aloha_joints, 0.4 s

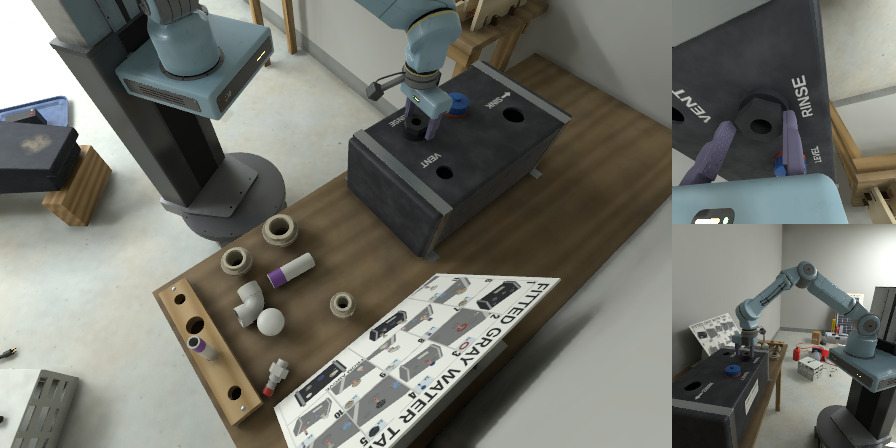R joints 25 52 36 82 164 -67 164, 657 -48 198, 0 -1 -100, -81 58 0, 58. Torso joints 526. Camera 732 -649 729, -20 48 -86, 93 37 -1
[0.437, 0.914, 0.635, 1.435, 2.855, -1.164, 2.858, 0.81, 0.526]

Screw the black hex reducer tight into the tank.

[0.513, 0.930, 0.738, 1.475, 2.779, -1.186, 2.543, 0.81, 0.526]
